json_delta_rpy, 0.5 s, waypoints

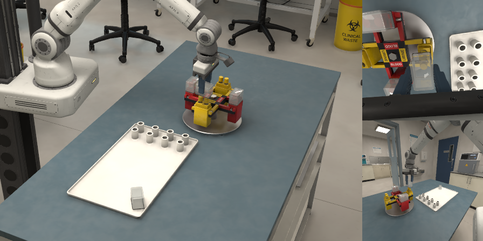R 641 -9 190, -4 15 -99, -28 -95 -13, 35. Base. Camera 920 -1674 1093, -18 83 -53, 97 23 3

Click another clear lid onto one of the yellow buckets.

{"arm": {"position": {"x": 0.9, "y": -2.1, "z": -25.7}, "rotation": {"roll": -0.3, "pitch": -0.4, "yaw": 0.4}, "grip": 0.00}, "base": {"forward": -0.8, "left": 0.0, "turn_left": 0.0}}
